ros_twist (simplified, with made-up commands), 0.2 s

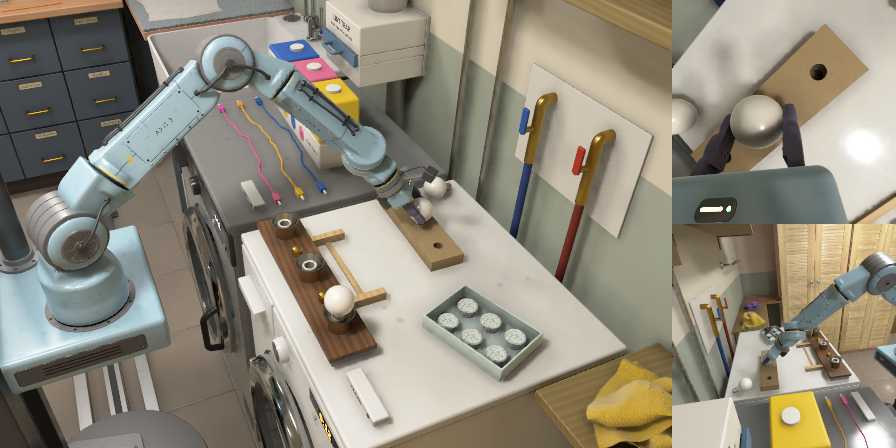R 738 -84 62, 53 -37 -77, -57 -82 0, 52. Base. Camera 134 -1005 883, 32 72 -61, 91 -41 0

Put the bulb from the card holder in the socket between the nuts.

twist: {linear: {x: 0.000, y: 0.000, z: 0.035}, angular: {x: 0.00, y: 0.00, z: 0.00}}
gripper: {position: 0.049}
cmd_vel: {linear: {x: 0.000, y: 0.000}, angular: {z: 0.00}}
